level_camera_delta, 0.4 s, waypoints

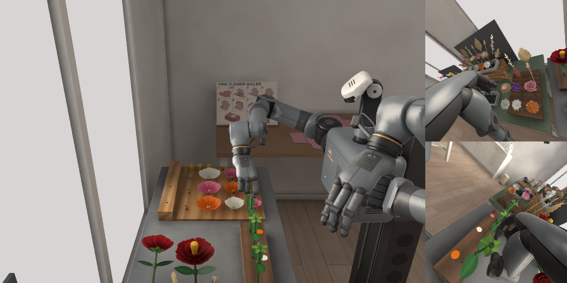R 120 690 1049, -1 100 0, 14 0 -99, 12, tips 17 26 107, 26 67 109, 6 44 68, -13 41 61. L 274 438 598, 0 100 0, 80 1 60, 96, tips 17 13 122, 29 -106 123, 6 -107 125, -18 -107 121. Base. Camera 910, 0 42 91, 100 1 0

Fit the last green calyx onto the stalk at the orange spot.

R503513502500500500497t501501500i500498499m500500500r500501499 L500500500 B500500500
